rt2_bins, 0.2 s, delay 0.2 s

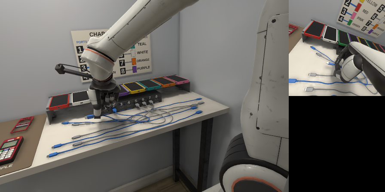R 540 235 50, 5 20 -98, 95 -30 -1, 0, tips 21 57 155, 27 72 157, 9 64 89, -15 61 79, -32 59 72. Base. Camera -71 268 343, 87 -34 -36, -39 -92 -7

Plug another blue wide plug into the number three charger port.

0 127 132 110 127 127 136 255 128 128 128 128 128 128 128 128 128 128 128 128 128 128 128 128 128 128
